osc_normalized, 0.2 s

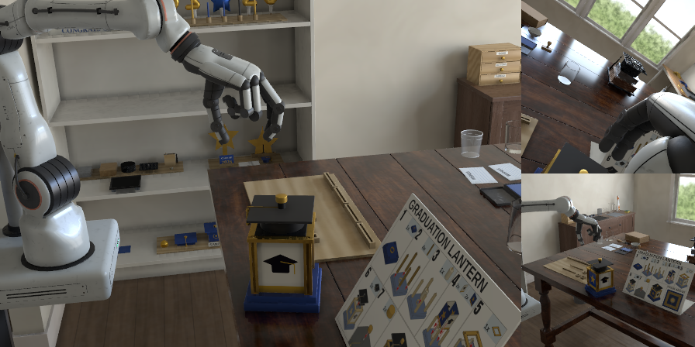R 507 -192 360, 12 -3 -99, 96 -24 12, 70, tips 21 21 177, 34 112 178, 9 113 178, -14 57 93, -31 55 84. Base. Camera 405 -1478 778, 9 93 -37, 99 -12 -4

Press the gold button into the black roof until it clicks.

done
